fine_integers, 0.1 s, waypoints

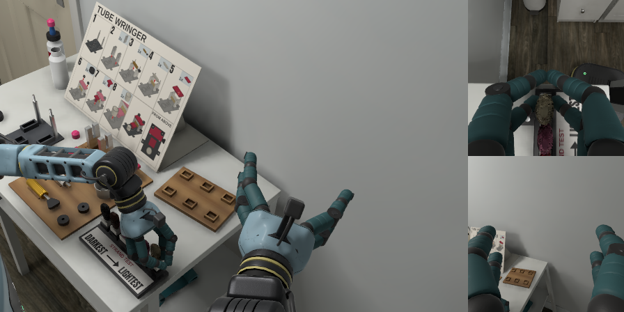R 471 -168 491, 78 62 -7, 61 -78 -13, 112, tips 19 -66 131, 19 66 131, -19 66 131, -19 -66 131. L 400 79 73, 13 -54 -83, -97 -23 -1, 0, tips 19 7 130, 19 -6 130, -19 -14 132, -19 14 131. Base. Camera 123 -477 980, 45 56 -69, 83 -56 8
47145,-16834,49116,-19044,-5254,-16898,11170,1857,-6584,13116,1857,6570,13121,-1857,6570,13121,-1857,-6569,13122,39970,7926,7254,21209,-16881,6481,0,1858,714,13027,1857,-621,13017,-1857,-1448,13160,-1857,1369,13130,0,0,0

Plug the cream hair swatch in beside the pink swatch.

47117,-16789,49147,-19037,-5263,-16910,11170,1857,-6583,13116,1857,6567,13123,-1857,6567,13123,-1857,-6567,13123,39939,7943,6888,21329,-16903,6639,86,1858,555,12972,1857,-324,12882,-1857,-819,12916,-1857,747,12906,11,-29,-11
